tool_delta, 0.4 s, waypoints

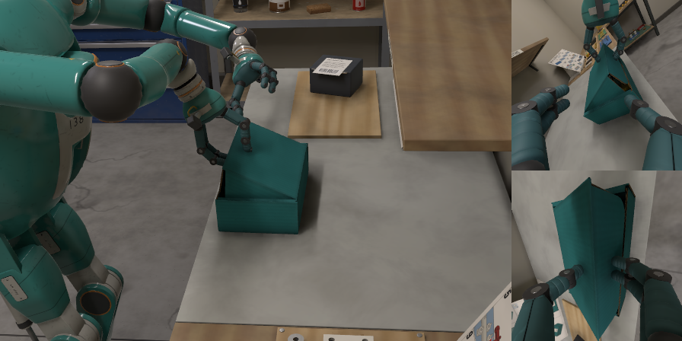R -82 676 1293, 49 87 -7, -86 49 12, 39, tips 0 -27 145, 12 29 146, -12 29 146. L -42 647 1488, 10 25 -96, -71 70 11, 79, tips 0 49 145, 12 -47 147, -12 -48 146. Base. Camera 1602, -3 49 87, 100 6 0

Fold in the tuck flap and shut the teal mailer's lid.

R500507514507500501488t500504499i500497500m500497500 L500500500500500500501t500500500i500500500m500500500 B500500500
